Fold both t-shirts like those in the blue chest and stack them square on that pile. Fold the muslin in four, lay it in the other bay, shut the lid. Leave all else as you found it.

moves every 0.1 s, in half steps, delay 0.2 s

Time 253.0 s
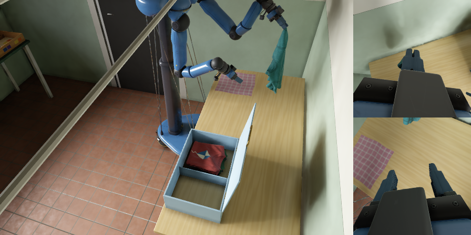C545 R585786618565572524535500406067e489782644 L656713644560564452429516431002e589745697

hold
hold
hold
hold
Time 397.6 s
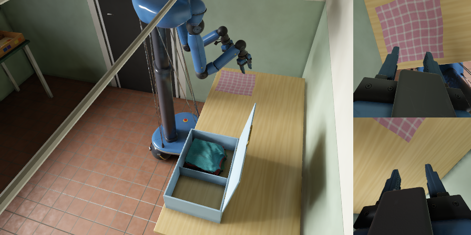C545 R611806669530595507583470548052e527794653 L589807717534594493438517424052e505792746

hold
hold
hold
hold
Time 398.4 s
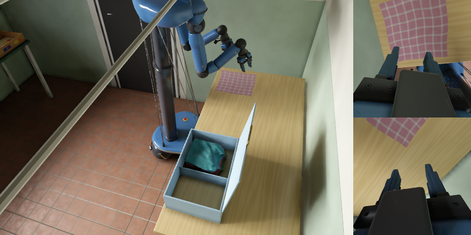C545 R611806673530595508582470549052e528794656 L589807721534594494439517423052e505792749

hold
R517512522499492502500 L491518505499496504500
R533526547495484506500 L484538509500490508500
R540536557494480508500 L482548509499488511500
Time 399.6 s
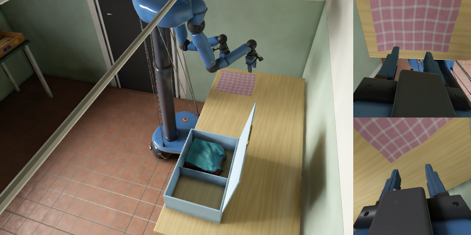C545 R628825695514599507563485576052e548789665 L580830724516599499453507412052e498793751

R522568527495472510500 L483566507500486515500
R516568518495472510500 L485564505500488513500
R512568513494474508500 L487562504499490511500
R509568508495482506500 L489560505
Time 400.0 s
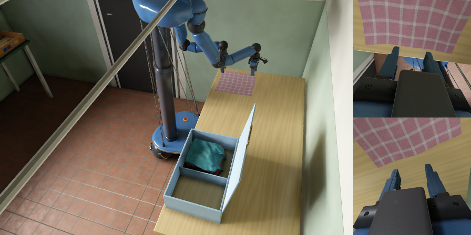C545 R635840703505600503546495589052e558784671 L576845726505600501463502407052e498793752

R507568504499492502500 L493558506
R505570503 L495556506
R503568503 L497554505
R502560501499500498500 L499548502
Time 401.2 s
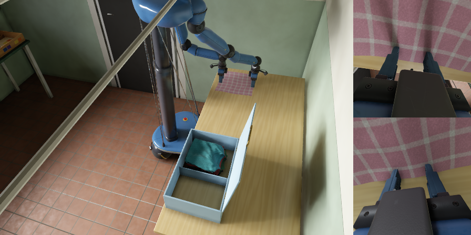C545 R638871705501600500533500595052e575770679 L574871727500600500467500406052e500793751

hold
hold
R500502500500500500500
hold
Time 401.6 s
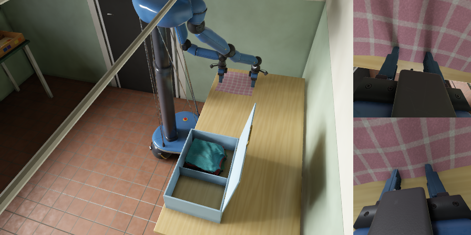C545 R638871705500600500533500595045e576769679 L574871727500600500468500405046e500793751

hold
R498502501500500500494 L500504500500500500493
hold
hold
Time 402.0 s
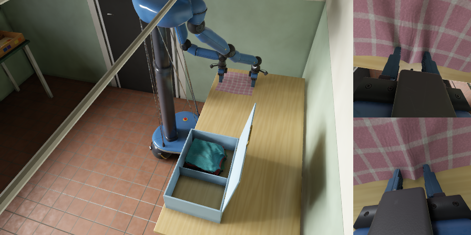C545 R638871705500600500533500595038e576769679 L574871727500600500468500405039e500793751

R499504498500500500493 L500504500500500500494
hold
R499502498500500500494 L498504501500500500493
hold
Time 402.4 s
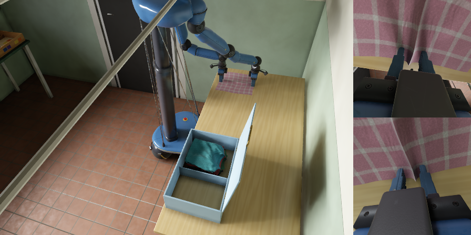C545 R638871705500600500533500595031e575769679 L574871727500600500468500405032e500793751

hold
hold
R500502500501500502493 L500504500500500500493
hold
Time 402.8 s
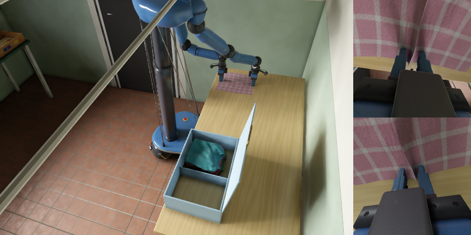C545 R638871705500600500533500595025e575770679 L574871727500600500468500405025e500793751

R500504500500500500500
hold
hold
R500502500500500500494 L501504502501500502493
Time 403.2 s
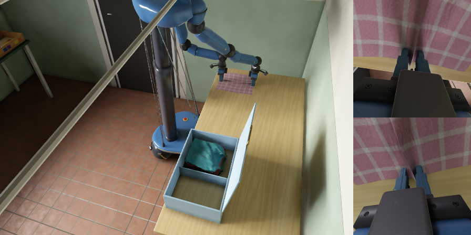C545 R638871705500600500533500595018e576769679 L574871727500600500468500405019e500793751

hold
L498504501500500500500
hold
hold
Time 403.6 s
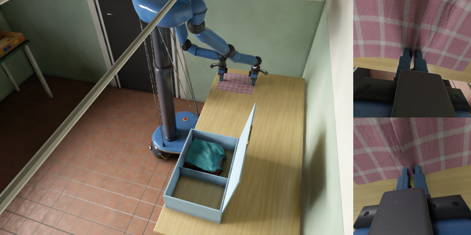C545 R638871705500600500533500595013e576769679 L574871727500600500468500405012e500793751

R500504500500500500495 L500504500500500500496
hold
hold
R499502498500500500495 L501504502500500500495
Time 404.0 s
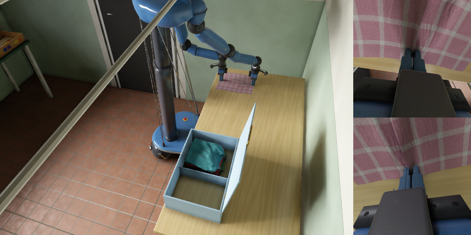C545 R638871705500600500533500595006e576769679 L574871727500600500468500405007e500793751

hold
L498504501
hold
hold
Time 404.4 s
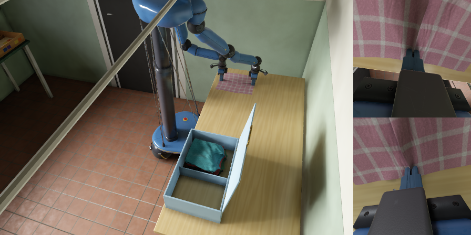C545 R638871705500600500533500595002e575770679 L574871727500600500468500405002e500793751

R500486500 L498486501
R500468500 L498470501
R502456499 L500458500
R501452498 L500452500
R501448498 L500450500
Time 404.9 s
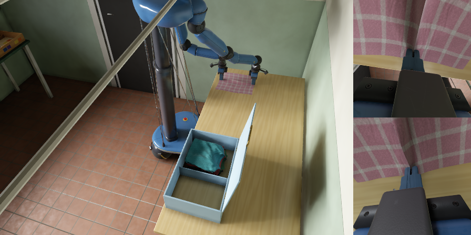C545 R638868705500600500533500595002e571773677 L574868727500600500468500405002e499793752

R499446498 L499448498
R500442494 L498444494
R501438489 L497438490
R499436484 L498436486
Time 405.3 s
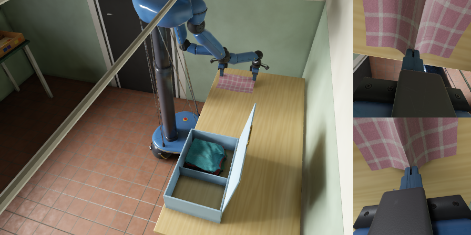C545 R638856705500600500533500595002e566778675 L574857727501600500468500405002e498793752

R496438478 L496438480
R495448476 L496448478
R495460474 L495460476
R495472470 L493470471501502502500
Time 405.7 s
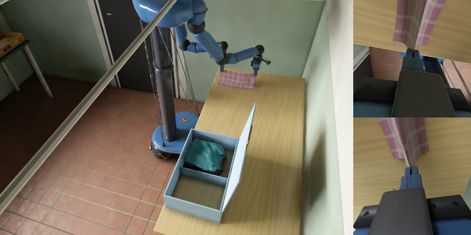C545 R637841701501600500533500595002e562781672 L573841723501600500468500405002e499793751

R492482465500502500500 L492478467
R488486458 L488486460
R486488452 L486488454500502500500
R485490448500502500500 L483490451
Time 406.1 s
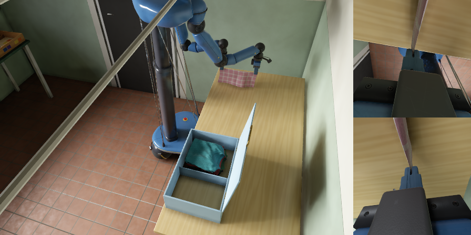C545 R636835694500600500533500594002e559783668 L572835717500600500467500406002e500793749

R485492448 L483492451
R485496448 L485494450
R486498454 L487496456
R492500473 L490500474
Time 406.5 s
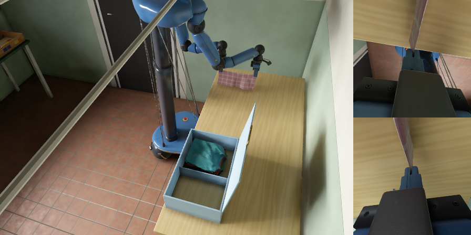C545 R633833684501600501534499594002e556786664 L568833707500600501466501406002e501792746

R496500493
L500500500
hold
hold
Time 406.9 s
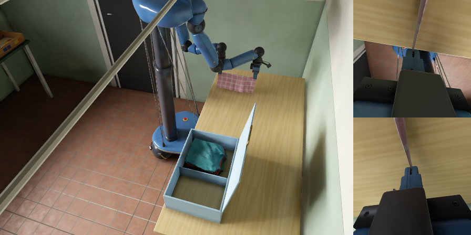C545 R631833677500600500534499594002e553787662 L566833701500600501466501406002e502792744

hold
hold
hold
hold
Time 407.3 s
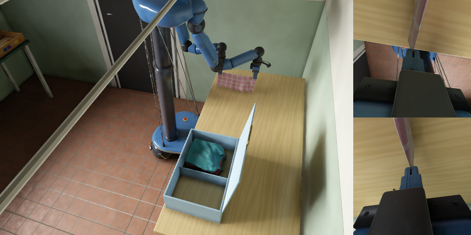C545 R631833678500600500534500594002e553787662 L567833701500600500466500406002e502792744

hold
hold
hold
hold
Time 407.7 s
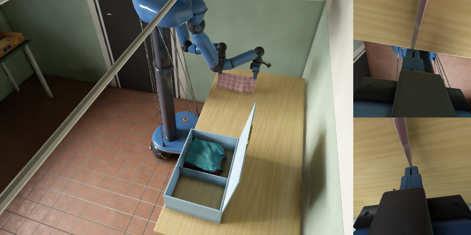C545 R631833678500600500534500594002e553787662 L567833701500600500466500406002e502792744

hold
hold
hold
hold
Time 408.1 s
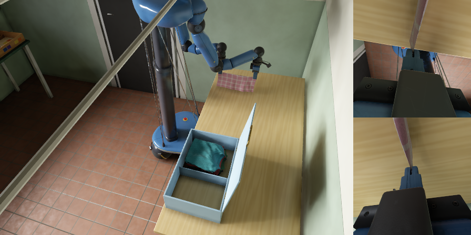C545 R631833678500600500534500594002e553787662 L567833701500600500466500406002e502792744

hold
hold
hold
hold
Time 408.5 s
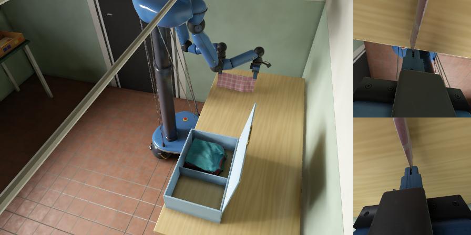C545 R631833678500600500534500594002e553787662 L567833701500600500466500406002e502792744

hold
hold
hold
hold
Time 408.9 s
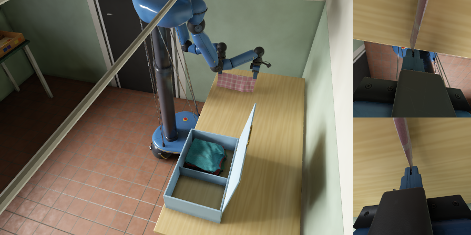C545 R631833678500600500534500594002e553787662 L567833701500600500466500406002e502792744

R492508494 L490508495
R483518491 L483518491
R483522492 L482522495500502500500
R488522501 L487522504
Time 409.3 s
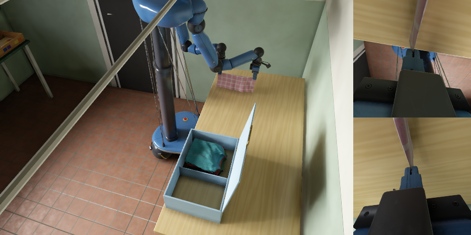C545 R629834677500600500534500594002e552787661 L565834700500600500466500406002e501792744

R498522515 L496524516
R505524526 L505524526
R509526531 L509524531
R512526532 L510526533
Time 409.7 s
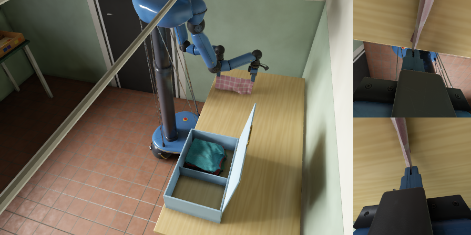C545 R628839678500600500534500594002e550788661 L564840702500600500465500406002e499793746

R511526530 L509528531
R511526530 L508528529
R511528530 L510528528
R510530528500502500500 L510530528
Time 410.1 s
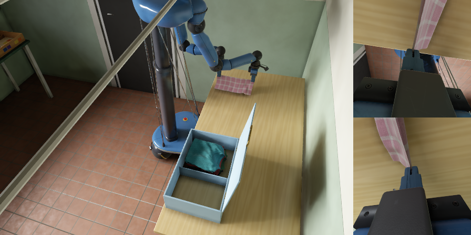C545 R630846685500600500534500594002e552787664 L566846709500600500465500406002e497793749

R510528528 L511530530
R510528528500500500500 L511530530
R510530528 L510528528
R510528528 L508528527
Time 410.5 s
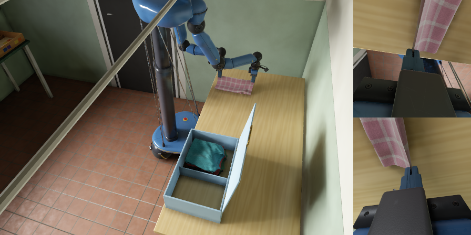C545 R632852692500600500535500594002e556785667 L568852715500600500465500406002e497793750

R510526526 L508528527498500501500
R508528527500500500500 L510528526
R510526526 L510526526
R509524524498500501500 L509524524
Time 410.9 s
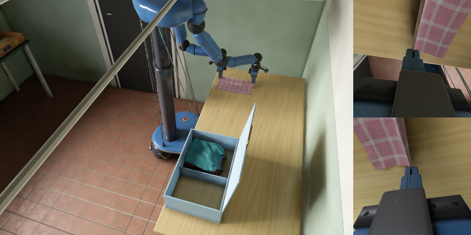C545 R635859698500600500535500594002e561782670 L571859721499600499465499406002e497793751

R509524522 L507524523
R508522521 L506522521
R506520519 L506520519
R508518519 L506518519498500501500
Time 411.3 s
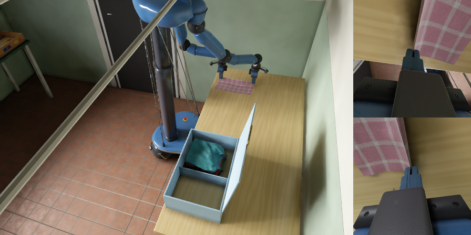C545 R637865703499600499534502594002e568776675 L573865727499600499465499406002e498793752

R505510511 L503512512
hold
hold
hold
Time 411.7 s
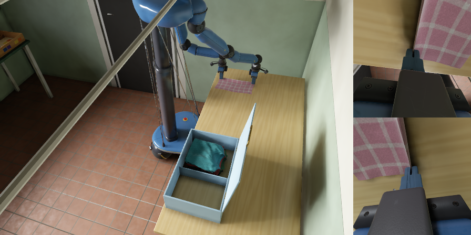C545 R638868706499600499534502594002e574771679 L574868730499600498465498406002e499793752

hold
hold
hold
hold
L498500501
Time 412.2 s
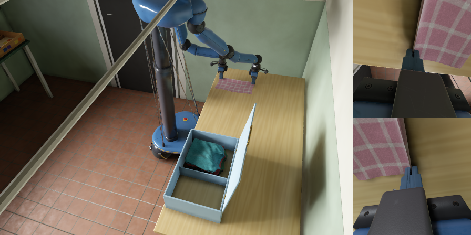C545 R638868706499600499534501594002e574771679 L574868730499600498465498406002e499793752

hold
hold
R501500504502500499510 L501500504502500499510
R503500510 L503500510504500499500
R505498511503500497500 L503498512506500498500
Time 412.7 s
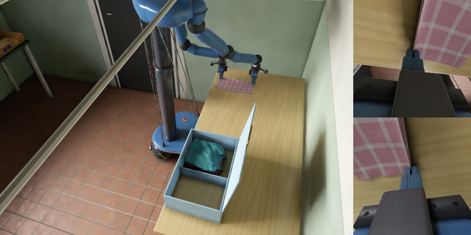C545 R638868706499600499534501594002e574771679 L574868730499600498465498406002e499793752

R505498509505500496516 L503498510506500498516
R502500508 L502500508
R503500510504500499506 L504500507503500497505
R503500510506500498500 L505498509505500496500
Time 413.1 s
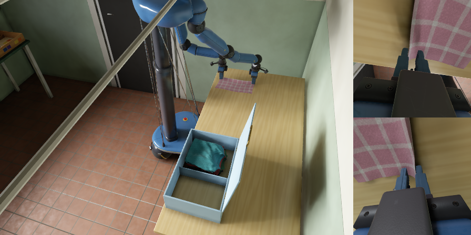C545 R639868708501600502534498594018e574771679 L574868732500600502465502406018e499793752

R502500508 L503498510
R502498506502500499500 L502500506502500499500
R501494502502500499507 L501496502502500499507
R496476495500504500500 L503474503500504500500
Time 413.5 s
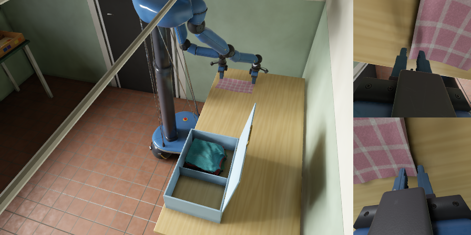C545 R640868710502600504534495594023e575770680 L575868734502600505465505406023e499793753

R493454490498510501503 L506452507498508501504
R487450483498514501500 L507450508496514501500
R484460480498518501500 L509460508499520502500
R481470477499522502500 L514470511499522502500
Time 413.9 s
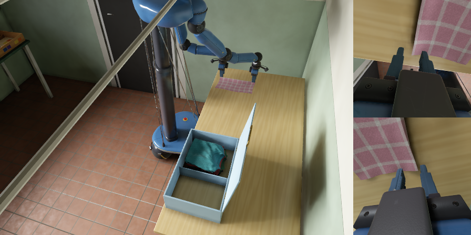C545 R639861709502600504539495592033e569775677 L576861735502600504461504408034e498793753

R479476471499526502504 L516476512498526501503
R473480466499530502500 L520480511498530501500
R468482463499532502500 L524480510501530502500
R463482461498532501500 L524482510501530502500
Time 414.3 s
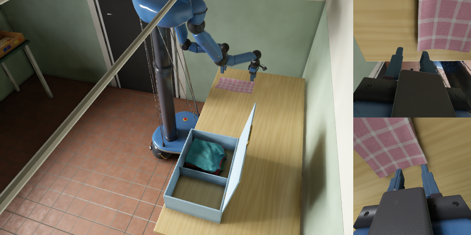C545 R634855703501600503555497584037e561781672 L579855738501600502444502417037e500793753

R461484459498532501503 L524484510498532501504
R460488462499532502500 L528486509498534501500
R458492464497534503500 L529490506500534500500
R460494470497534503500 L527494500500534500500
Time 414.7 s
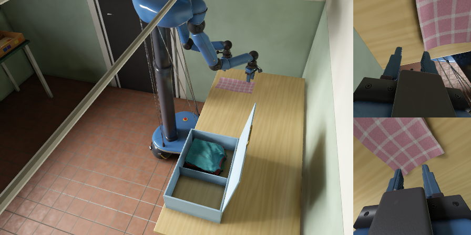C545 R626851695501600502574498567040e551787667 L585851740501600501426501433041e505792753

R464496477499534502503 L526496497499534502500
R466498483500534500500 L525498493499534502500
R467500487500534500500 L524498489500534500503
R466500489500536500500 L521500487499534498500
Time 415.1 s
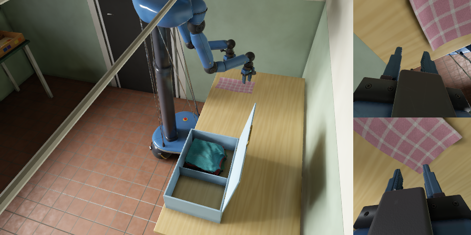C545 R617850689500600500589500545043e543791663 L591850739500600500411500455041e511790752

R466500489500534500500 L523500487499534498500
R466502491501534502500 L522500483500534500500
R467502495501534502503 L523500481500534500500
R466502498500532500500 L522502481500532500500
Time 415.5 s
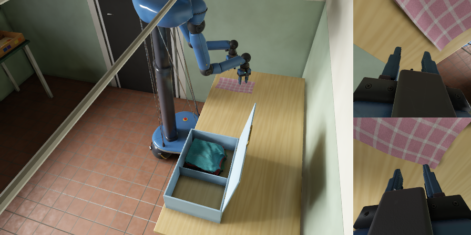C545 R610850686501600500598499520043e535793660 L596850737500600500402500480044e517788751

R468502497500530500500 L522502481500530500500
R468504499500530500500 L519502480500530500503
R470504503500528500500 L520502477500530500500
R472504504500526500500 L518504476500528500500
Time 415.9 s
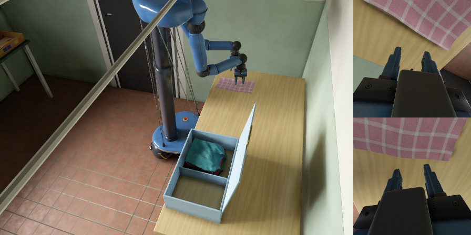C545 R602850685500600500600500495046e528794658 L601850732500600500400500505044e522786749

R472506504501526502500 L516504477500526500500
R474506505501526502500 L516506477499524498500
R477506507500524500500 L516506477499522498500
R485504505500516500500 L509502483500516500500
